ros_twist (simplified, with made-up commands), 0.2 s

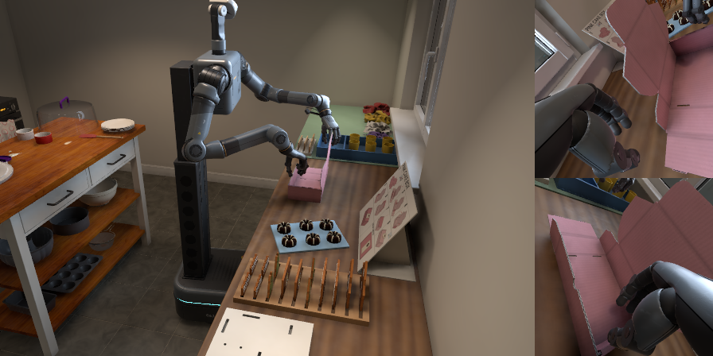R 426 -188 122, 1 -1 -100, 85 52 0, 32, tips 16 22 124, 26 70 125, 6 71 125, -13 40 67. L 584 135 157, 4 -10 -99, -52 85 -11, 30, tips 17 -24 123, 26 -70 125, 6 -71 125, -15 -71 121. Base. Camera 449 -1839 891, -8 90 -44, 99 10 2

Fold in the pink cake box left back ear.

right_twist: {linear: {x: -0.024, y: 0.040, z: -0.013}, angular: {x: 0.03, y: -0.03, z: -0.70}}
right_gripper: {position: 0.031}
right_thumb: {thumb_x: 0.000, thumb_y: 0.000, thumb_z: 0.000}
right_index: {index_x: 0.000, index_y: 0.000, index_z: 0.000}
right_middle: {middle_x: 0.000, middle_y: 0.000, middle_z: 0.000}
right_ring: {ring_x: 0.000, ring_y: 0.000, ring_z: 0.000}
left_twist: {linear: {x: 0.016, y: 0.006, z: -0.068}, angular: {x: 0.11, y: 0.05, z: 0.07}}
left_gripper: {position: 0.030}
left_thumb: {thumb_x: 0.000, thumb_y: 0.000, thumb_z: 0.000}
left_index: {index_x: 0.000, index_y: 0.000, index_z: 0.000}
left_middle: {middle_x: 0.000, middle_y: 0.000, middle_z: 0.000}
left_ring: {ring_x: 0.000, ring_y: 0.000, ring_z: 0.000}
cmd_vel: {linear: {x: 0.000, y: 0.000}, angular: {z: 0.00}}
